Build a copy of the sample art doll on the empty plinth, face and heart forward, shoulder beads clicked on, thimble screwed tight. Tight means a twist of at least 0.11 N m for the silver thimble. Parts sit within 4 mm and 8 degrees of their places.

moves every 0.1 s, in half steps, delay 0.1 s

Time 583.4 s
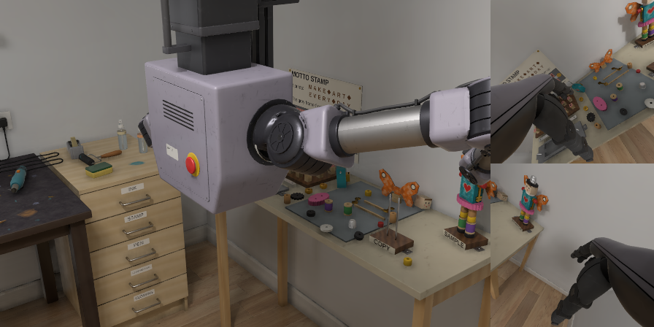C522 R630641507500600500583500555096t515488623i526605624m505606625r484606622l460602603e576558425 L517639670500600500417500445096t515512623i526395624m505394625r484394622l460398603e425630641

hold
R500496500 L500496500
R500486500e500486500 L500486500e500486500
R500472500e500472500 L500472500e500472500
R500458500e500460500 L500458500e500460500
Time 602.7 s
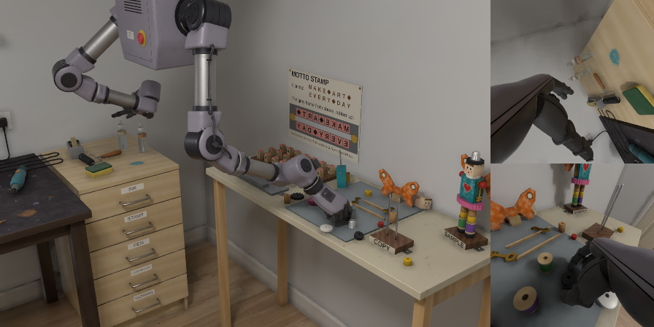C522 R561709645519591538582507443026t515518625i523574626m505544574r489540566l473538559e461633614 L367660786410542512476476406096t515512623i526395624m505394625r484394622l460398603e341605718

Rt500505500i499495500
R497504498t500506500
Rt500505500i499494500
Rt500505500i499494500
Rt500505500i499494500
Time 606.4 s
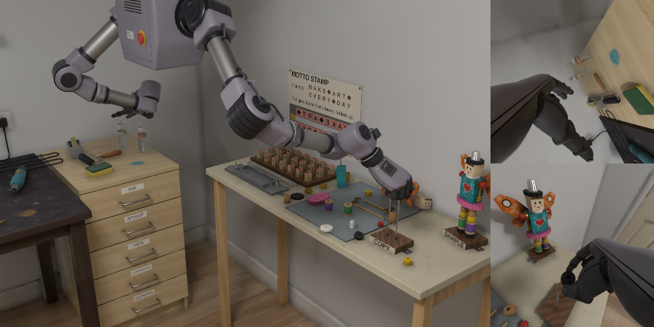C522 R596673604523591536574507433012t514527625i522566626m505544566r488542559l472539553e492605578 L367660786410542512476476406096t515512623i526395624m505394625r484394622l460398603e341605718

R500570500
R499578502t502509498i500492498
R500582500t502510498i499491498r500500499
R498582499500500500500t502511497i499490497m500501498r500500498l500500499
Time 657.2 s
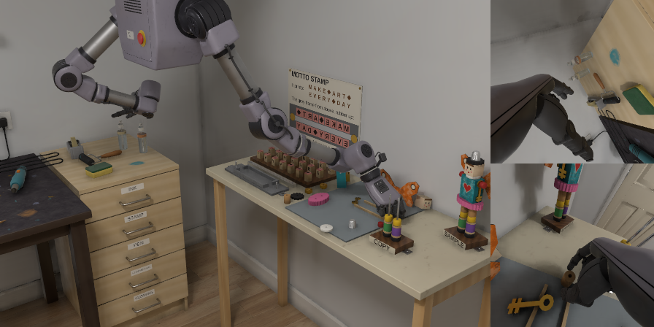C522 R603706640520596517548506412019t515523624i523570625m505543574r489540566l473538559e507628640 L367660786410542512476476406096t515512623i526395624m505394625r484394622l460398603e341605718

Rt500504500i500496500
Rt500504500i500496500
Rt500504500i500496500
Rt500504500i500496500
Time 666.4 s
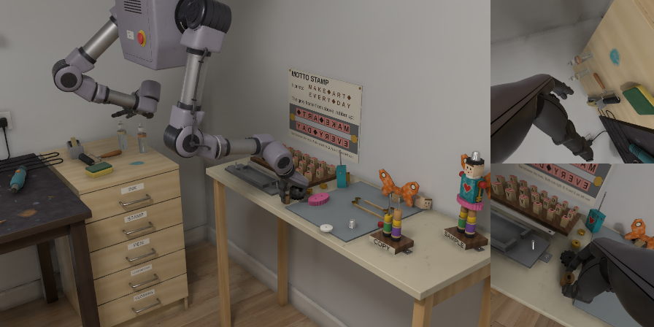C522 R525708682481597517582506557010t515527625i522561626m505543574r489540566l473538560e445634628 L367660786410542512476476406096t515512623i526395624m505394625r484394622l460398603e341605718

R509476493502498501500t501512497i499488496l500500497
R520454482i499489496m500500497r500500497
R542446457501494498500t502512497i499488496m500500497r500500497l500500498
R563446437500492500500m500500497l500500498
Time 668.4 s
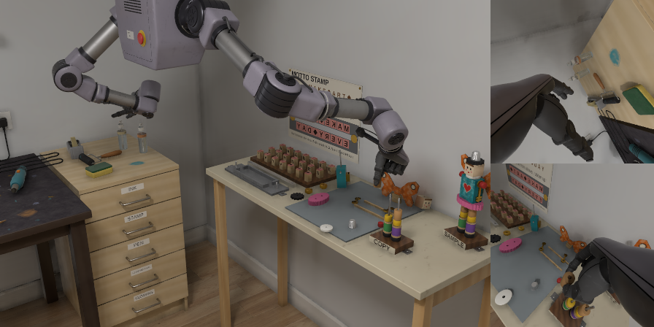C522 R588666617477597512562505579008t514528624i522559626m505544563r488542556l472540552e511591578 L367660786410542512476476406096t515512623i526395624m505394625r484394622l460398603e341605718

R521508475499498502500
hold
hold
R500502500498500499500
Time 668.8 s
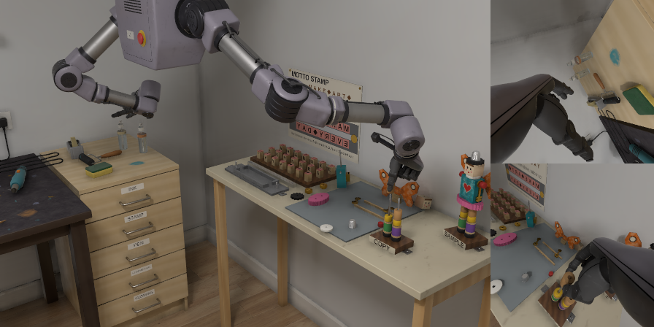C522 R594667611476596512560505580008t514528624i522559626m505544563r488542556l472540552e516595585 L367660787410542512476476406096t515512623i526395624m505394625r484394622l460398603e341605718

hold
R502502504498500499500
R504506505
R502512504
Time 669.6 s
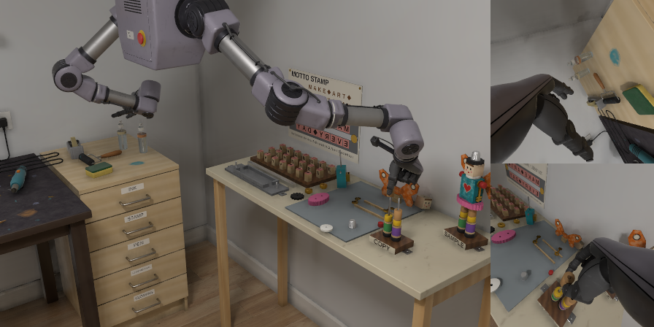C522 R594671612477597511560505580009t515528624i522559626m505545562r488543556l472541551e516599589 L367660787410542512476476406096t515512623i526395624m505394625r484394622l460398603e341605718

R500558500
R499558502
R500546500498500499500
R501532498
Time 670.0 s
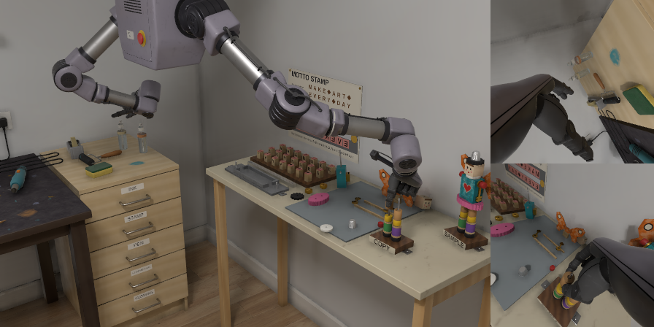C522 R594681612477597511560505580009t515528624i522559626m505545562r488543556l472541551e519603596 L367660787410542512476476406096t515512623i526395624m505394625r484394622l460398603e341605718

R500522500
R500512500
hold
hold
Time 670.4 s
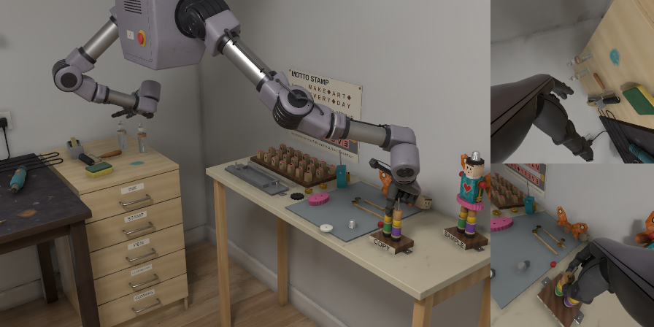C522 R594686612477597511560505580009t515528624i522559626m505545562r488543556l472541551e521605600 L367660786410542512476476406096t515512623i526395624m505394625r484394622l460398603e341605718

hold
Rt501506499i500494498
Rt499500500i500499500
Rt500499500i500501500
hold
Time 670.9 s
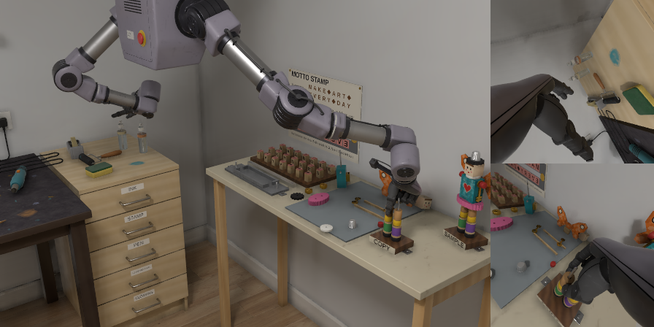C522 R594686612477597511560506580011t515527624i522560626m505545562r488543556l472541551e521605600 L367660786410542512476476406096t515512623i526395624m505394625r484394622l460398603e341605718

Rt501500500i500501500
Rt500499500i500501500
Rt500495500i500505500m500500501
R499496502t500492500i501511500m500499505r500498504l500498504
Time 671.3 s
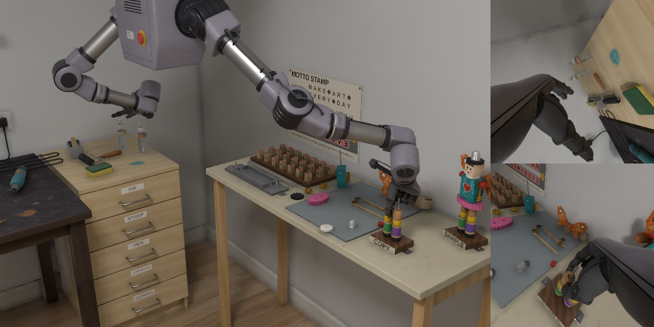C522 R594686612477597511560506580013t515526624i522562626m505545562r488543556l472541551e521605600 L367660786410542512476476406096t515512623i526395624m505394625r484394622l460398603e341605718

R493482512499496497500t500490500i501513500m500498507r500499505l500499504
R483472529497490494500t500490500i501512500m500498507r500499505l500499504
R465488556495480488500t500489500i501511500m500500506r500499505l500499504
R449508579494472483500t500489500i501510500m500500505r500499504l500499504
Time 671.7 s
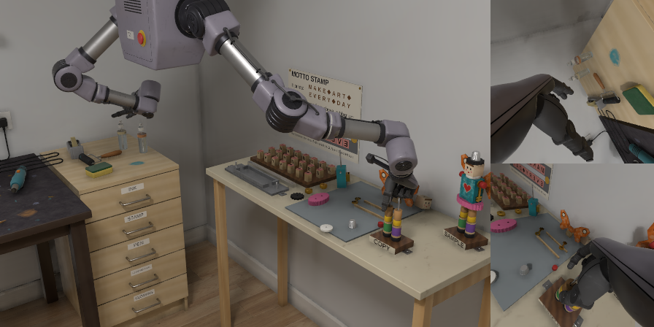C522 R591683618481598507554505584033t515513625i523578626m505543571r488541562l473539556e514606593 L367660786410542512476476406096t515512623i526395624m505394625r484394622l460398603e341605718

R445518586493468480500t500492500i501508500r500499504l500499504
R449518579494468478500t500496500
R455516573496466479500t500499500
R454518570499466478500t500501500
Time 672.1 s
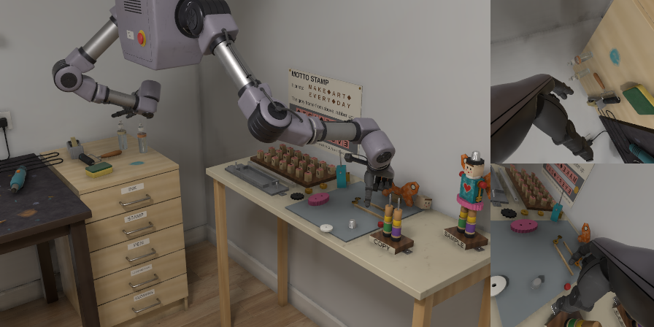C522 R581686634496600499534502594045t515505625i524586626m505543574r489540566l473538560e503612591 L367660786410542512476476406096t515512623i526395624m505394625r484394622l460398603e341605718

R456516567499468478500
R455516564499468478500
R454516566502466478500
R455518564503466479500
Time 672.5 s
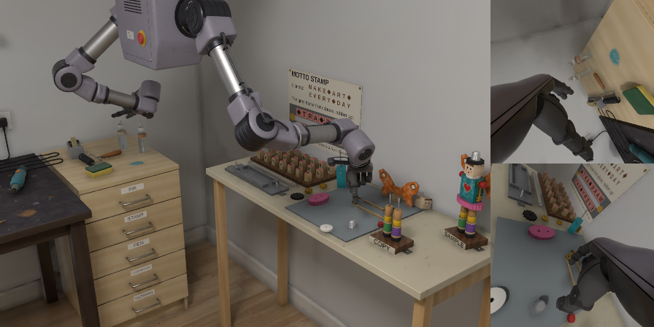C522 R573689646510599499513500599044t515506625i524586626m505543574r489540566l473538560e497617594 L367660786410542512476476406096t515512623i526395624m505394625r484394622l460398603e341605718

R458516563503468479500
R458516563503468479500
R453518568505466480500
R451520571507466481500
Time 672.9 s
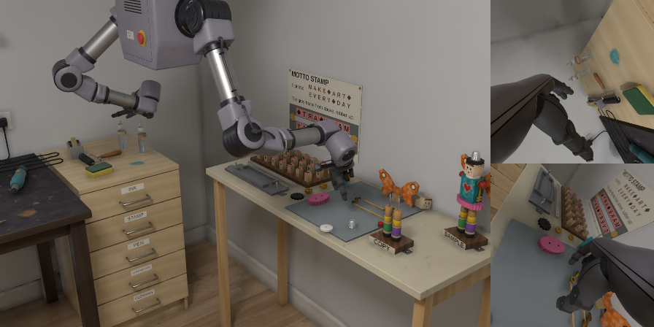C522 R565693660525597505489497599044t515506625i524586626m505543574r489540566l473538560e489624600 L367660786410542512476476406096t515512623i526395624m505394625r484394622l460398603e341605718

R450522577509466480500
R448522576509470480500
R456518567508476486500
R467512552504486493500
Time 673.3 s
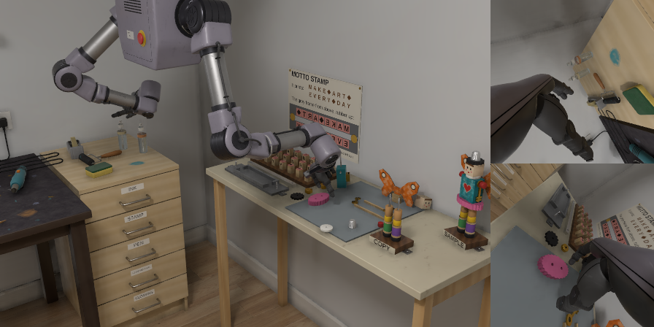C522 R555697676536592518466495594044t515506625i524586626m505543574r489540566l473538560e480631610 L367660787410542512476476406096t515512623i526395624m505394625r484394622l460398603e341605718

R484506528502494497500
hold
hold
hold
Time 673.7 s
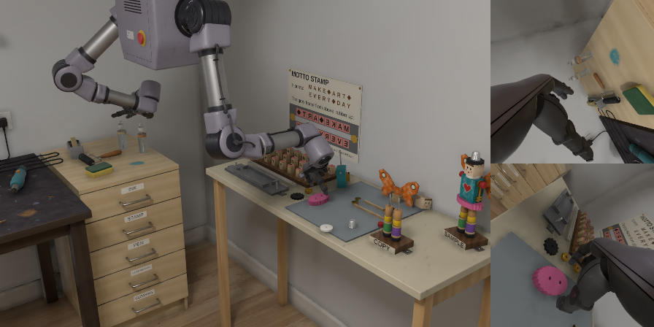C522 R551698681537590521462494592044t515506625i524586626m505543574r489540566l473538560e476633616 L367660786410542512476476406096t515512623i526395624m505394625r484394622l460398603e341605718

R502516501
R503532499
R502538501
R498534499
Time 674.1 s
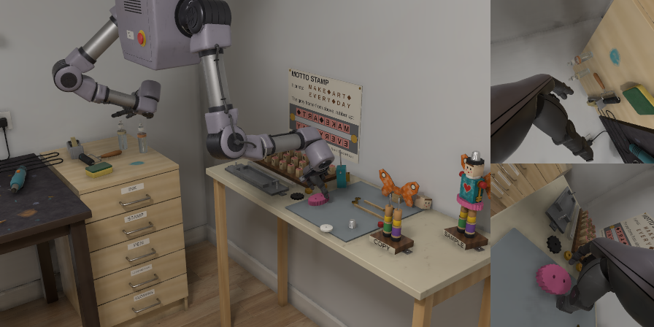C522 R552702681537590521462494592044t515506625i524586626m505543574r489540566l473538560e476634618 L367660787410542512476476406096t515512623i526395624m505394625r484394622l460398603e341605718

R498528499
R500520500
hold
R500504500
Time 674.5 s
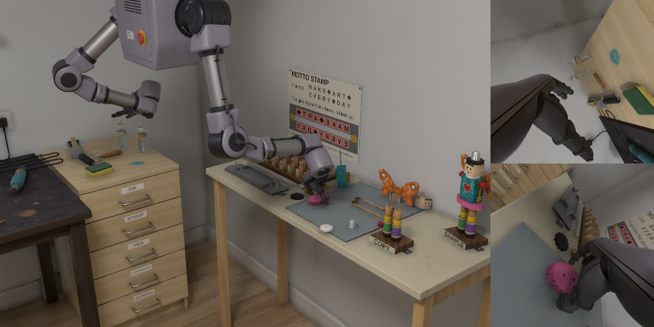C522 R552708682537590521462494592044t515506625i524586626m505543574r489540566l473538560e477634620 L367660786410542512476476406096t515512623i526395624m505394625r484394622l460398603e341605718

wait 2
R498500499
R498500499499500502500t500503500i500497500
hold
R500500500i499496500
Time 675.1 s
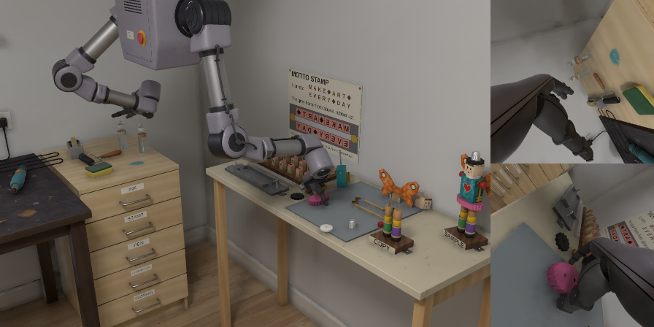C522 R551708681537591520462495592043t515506625i524585626m505543574r489540566l473538560e477634620 L367660786410542512476476406096t515512623i526395624m505394625r484394622l460398603e341605718

Rt500503500i499496500
Ri499496500
Ri500501500
Rt500503500
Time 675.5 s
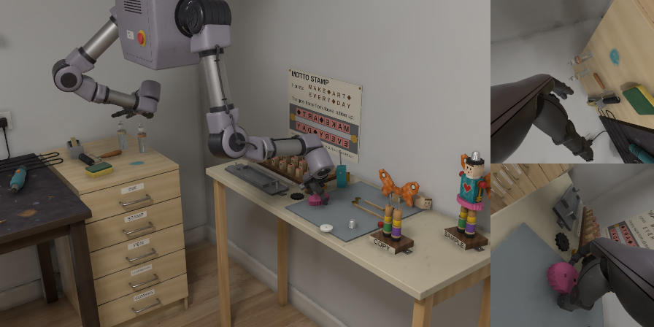C522 R551708681537591520462494592037t515511625i524581626m505543574r489540566l473538560e477634620 L367660786410542512476476406096t515512623i526395624m505394625r484394622l460398603e341605718

Rt500503500
R501496498t500503500
R506478494500504500500t500504500
R513458487500510500500
R527454470500522500500t500503500
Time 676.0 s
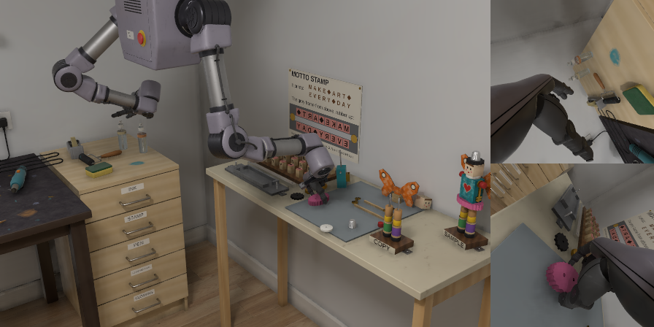C522 R552706681537591520463495593034t515514625i524583626m505543574r489540566l473538560e477634619 L367660787410542512476476406096t515512623i526395624m505394625r484394622l460398603e341605718

R542460453502532501500t500503500
R548466447500536500500t500503500
R548468450501538498500t500503500
R543472455501538498500t500503500
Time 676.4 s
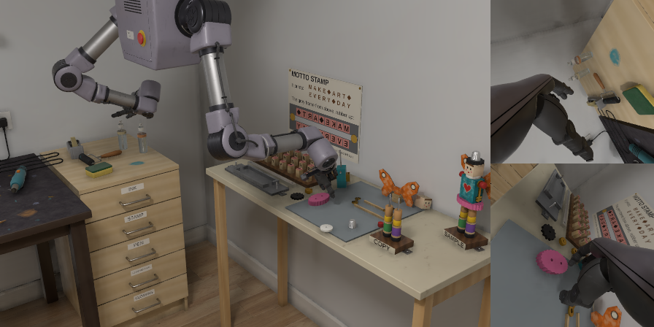C522 R561697671540591511485495599030t515518625i524583626m505543574r489540566l473538560e478630608 L367660786410542512476476406096t515512623i526395624m505394625r484394622l460398603e341605718

R541472454500538500500t500503500
R540474456500538500500t500504500
R539474461501538498500
R538476460498538499500t500504500
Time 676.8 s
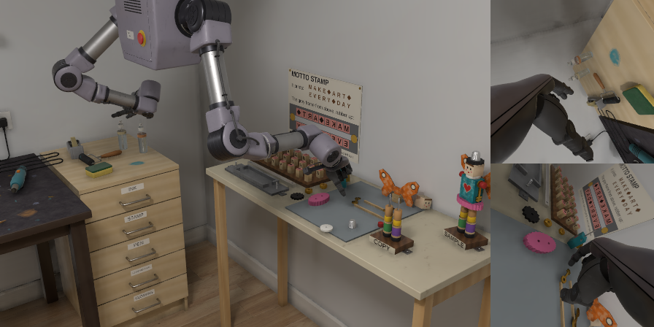C522 R569691661541591500513494599026t515522625i524583626m505543574r489540566l473538560e478627602 L367660786410542512476476406096t515512623i526395624m505394625r484394622l460398603e341605718

R538476460498538499500t500504500
R537476461498538499500t500504500
R537476461498538499500t500504500
R538476460499538497500t500504500
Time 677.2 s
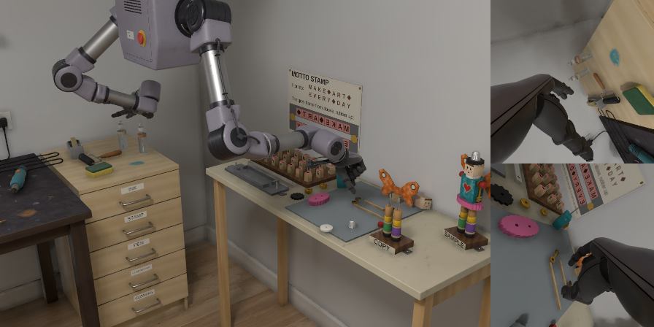C522 R577686652540591489539494592022t515526625i524583626m505543574r489540566l473538560e479626600 L367660786410542512476476406096t515512623i526395624m505394625r484394622l460398603e341605718

R539476461499538497500t500504500
R539476461500538500500t500504500
R539476461500540500500t500503500
R540474459498540499500t500503500
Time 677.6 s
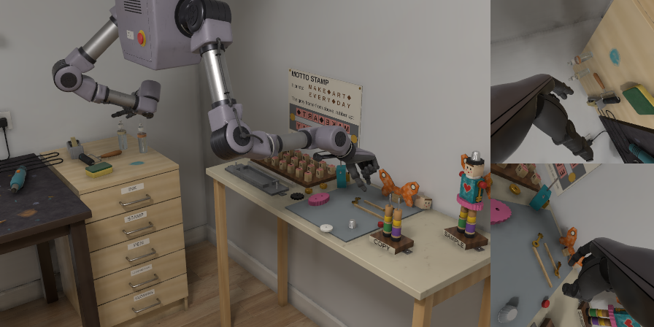C522 R585680644535591479562494578017t515531625i524583626m505543574r489540566l473538560e482625600 L367660787410542512476476406096t515512623i526395624m505394625r484394622l460398603e341605718

R540474459498538499500t500504500
R542474457498538499500
R544474454498538499500t500504500
R544472454500538500500t500504500
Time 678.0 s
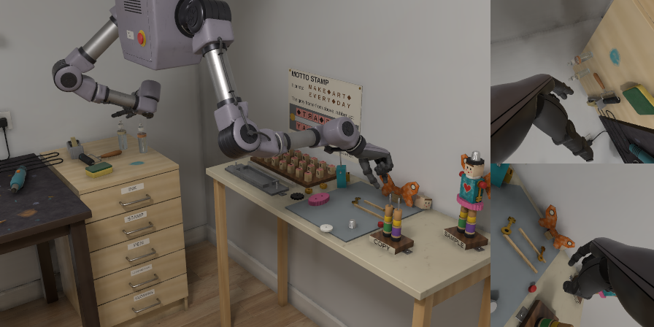C522 R592676636529591471579494561013t515535625i524583626m505543574r489540566l473538560e486625600 L367660786410542512476476406096t515512623i526395624m505394625r484394622l460398603e341605718

R547470451500538500500t500504500
R550468446497538501500t500504500
R550468446497534501500t500504500
R544470454498526499500t500502500i500499500
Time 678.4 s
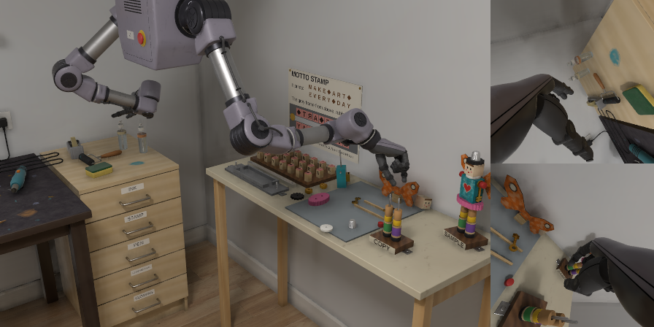C522 R601670625520591464593494537009t515539625i524583626m505543574r489540566l473538560e495622601 L367660787410542512476476406096t515512623i526395624m505394625r484394622l460398603e341605718

R533478464498516499500t501510496i499488499m500500499r500500499l500500499
R518490481500508500500t500501500i500499500m500500501r500499500l500499500
R507496492t500500501i500499500m500500501
Ri500499500r500500501
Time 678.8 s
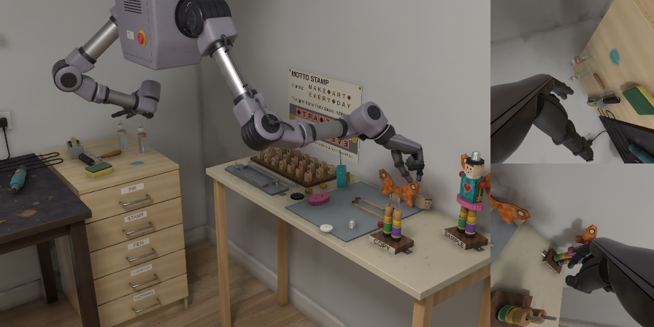C522 R608665617515591461597494524000t516546623i523576626m505543574r489540566l473538559e501620601 L367660786410542512476476406096t515512623i526395624m505394625r484394622l460398603e341605718

Ri500495500
Ri500494500l500501500
Ri500494500m500500499
Ri500494500 B495499500
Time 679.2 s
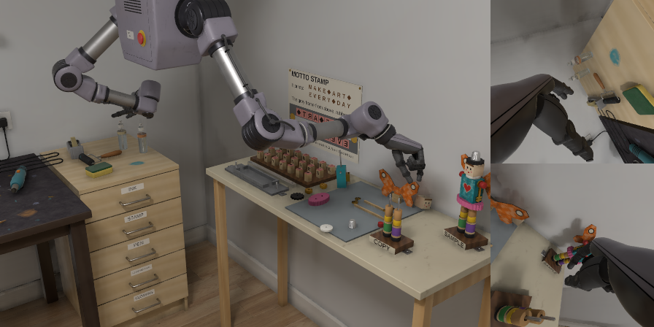C522 R608665617515591461597494524000t515543625i523574626m505543575r489540566l473537560e501620601 L367660787410542512476476406096t515512623i526395624m505394625r484394622l460398603e341605718

Ri500494500 B482499501
Ri500494500 B467498502
Ri500494500 B459498503
Ri499494500 B462498502
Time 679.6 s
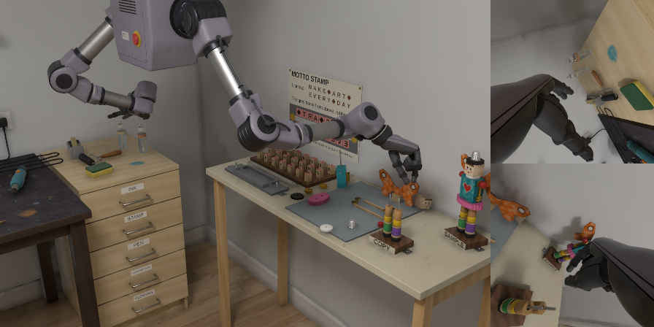C522 R603665614515591461597494524000t515543625i522566626m505543574r489540567l473538560e496620597 L362660783410542512476476406096t515512623i526395624m505394625r484394622l460398603e335605714

Ri499494500 B475499501
Ri499494500
Ri499493499
Ri499493499
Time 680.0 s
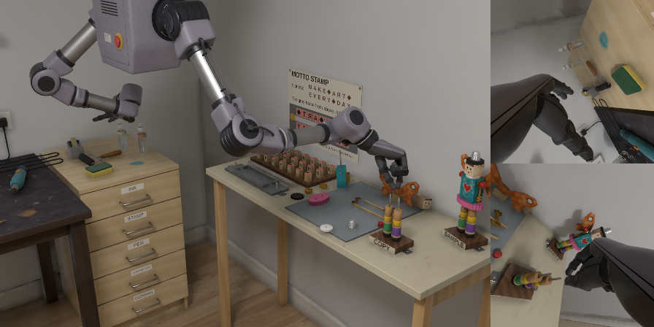C522 R594665607515591461597494525000t515543625i521559626m505543574r489540567l473538560e487620591 L352660775410542511477476406096t515512623i526395624m505394625r484394622l460398603e326605707

Ri499494500
Rt500500499i500495500
Rt500507497i499493497r500500499l500500499
Rt500509497i499493497m500500499r500500498
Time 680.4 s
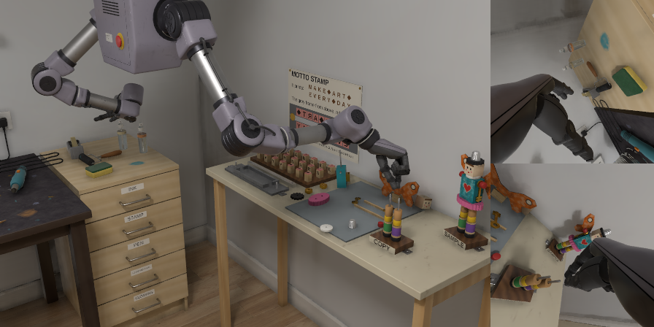C522 R595665608515591461597494525000t515542625i521553626m505543574r489540567l473538560e488620591 L353660776410542511477476406096t515512623i526395624m505394625r484394622l460398603e326605708

Rt501514495i499489494m500500497r500500497l500500497
Rt501505498i499496498m500500497r500500497
Rt502504499m500500497r500500497l500500498
R498500503500498500500t502502499i500497499m500500497l500500498
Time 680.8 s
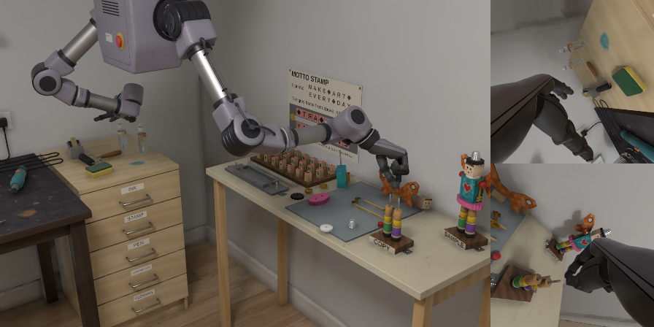C522 R595665608515591461597494525000t514544624i521552625m505543571r489540563l473538557e488620591 L353660776410542511477476406096t515512623i526395624m505394625r484394622l460398603e326605708

R489504519500492500500t501493501i501506501m500500499l500500499
R477510535500482500500t500476501i502522502m500500503r500500503l500500502
R467520552500472500500t501467501i503530501m500500505r500500504l500500504
R460528560500464500500t500470499i502527499
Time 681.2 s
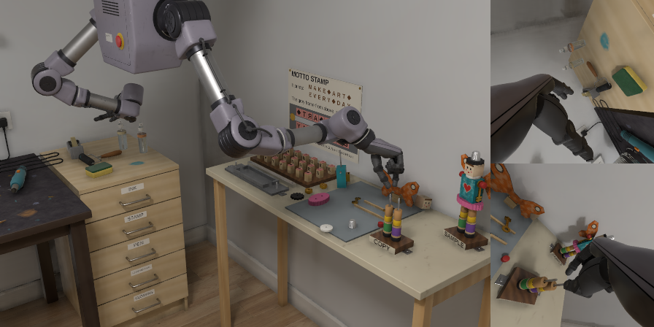C522 R592666613519591463594494533010t514530625i522566627m505543571r489540563l473538557e486621591 L353660776410542511477476406096t515512623i526395624m505394625r484394622l460398603e326605708

R461530563500460500500r500500502
R461530558500460500500t500493499
R466526554500460500500i500501500
R464526553502460501500
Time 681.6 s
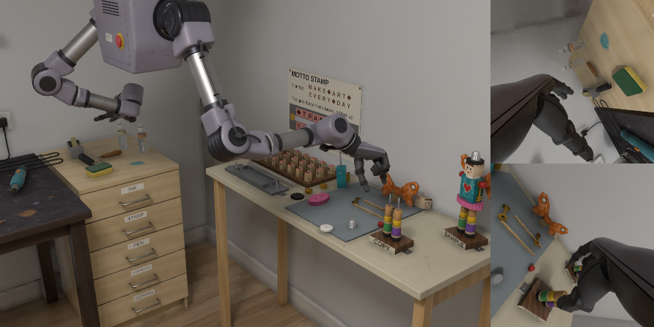C522 R583673627530591470579494561044t515506624i524587626m505543574r489540566l473538559e477625593 L352660776410542511477476406096t515512623i526395624m505394625r484394622l460398603e326605708

R468524551502460501500
R469524549502460501500
R469524549500460500500
R469524549500460500500
